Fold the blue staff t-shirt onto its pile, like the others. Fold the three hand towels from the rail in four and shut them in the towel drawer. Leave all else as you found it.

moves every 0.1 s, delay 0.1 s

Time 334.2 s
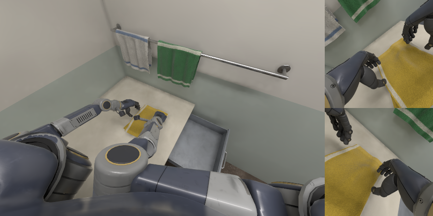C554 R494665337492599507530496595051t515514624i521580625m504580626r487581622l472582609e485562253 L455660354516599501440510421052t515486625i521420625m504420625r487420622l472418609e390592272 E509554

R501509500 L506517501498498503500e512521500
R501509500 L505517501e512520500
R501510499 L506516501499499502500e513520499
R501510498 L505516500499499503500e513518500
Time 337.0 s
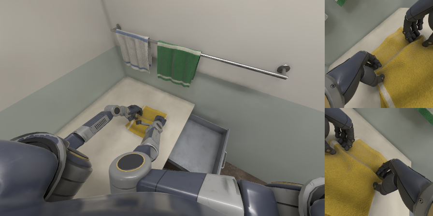C554 R494678338492599507530495595031t516526623i521571625m504572624r487571622l472574609e486576253 L458678356511599499442505419029t515473624i521429626m504429625r487429622l472426609e402610270 E509554

Rt499491501 Lt499510501i501496500m500496500
Rt499492501i500503500 Lt499509501
Rt499492502i500502501 Lt500508501i500498500
Rt500501500i500499500r500495500l500495500 Lt500499500i500502499m500499500r500506500l500506500
Rt501513498i500493499m500498500 Lt501490499i499507499m500502500
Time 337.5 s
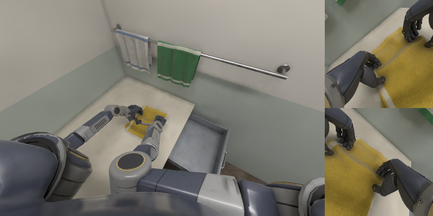C554 R494678338492599507530495595037t515521624i521574625m504573625r487573622l472576609e486575253 L458678356511599498442505419037t515478624i521426625m504426625r487426622l472424609e402610270 E509554

Rt502523494i499488498m500494499 Lt501480495i499511498m500505499l500504500
Rt502523493i499488497l500498500 L500503499t502475492i499513497m500507498
Rt501518494i500489498m500493499r500497500l500497500 Lt502479493i500512497m500507499r500502500l500502500
Rt500508498i500493499r500496500l500496500 Lt501490497i500508498r500503500l500503500
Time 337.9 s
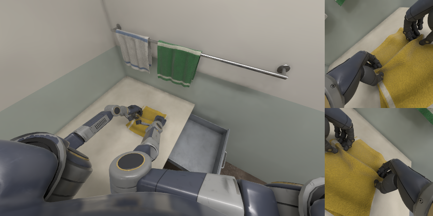C554 R494678338492599507530495595011t517541620i520565624m504568624r487568622l472570609e486576253 L458678356511599498442505419011t517460619i520436624m504432623r487432621l472430609e402610270 E509554

Rt499502500i500495499r500496500l500496500 Lt500495499i500506499r500503500l500504500
Rt499499501i500497499m500498500r500496500l500496500 Lt499500501i500504500m500502501r500503500l500504500
Rt499498502i500497500m500498501l500497500 Lr500503500
Rt499497502i500499500 Lt499501501r500503500l500502500
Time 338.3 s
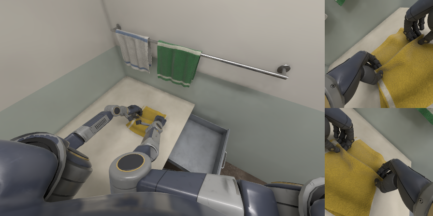C554 R494678338492599508530495595010t517540621i521564624m504565624r487563622l472565609e486576253 L458678356511599499442505419010t517460621i521436624m504434624r487436622l472434609e402610270 E509554

Rt499504499i500495499m500497500r500498500l500499500 Lt500494498i500507498m500504499l500502500
Rt500509497i500493498m500495499r500497500l500498500 Lt500492497i500508498r500502500
Rt501516493i499488497m500493498 Lt501485494i500511497m500506499
Rt501518492i499488496m500493498 Lt501483493i499512496
Rt501518492i499487496m500493498l500499500 Lt501483493i499513496m500506499r500502500l500501500
